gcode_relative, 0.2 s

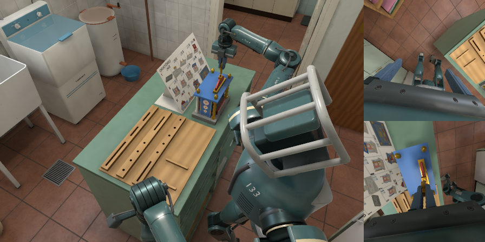R 81 -669 313, 0 0 -100, -86 51 0, 7. L 391 145 400, 0 0 -100, 0 -100 0, 110. Base. Camera 331 391 1108, -3 -66 -75, -100 5 -1

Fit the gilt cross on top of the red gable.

T1 G91 G1 X-0.6 Y0.0 Z-3.2 A0.0 B0.0 C0.0 S0.5
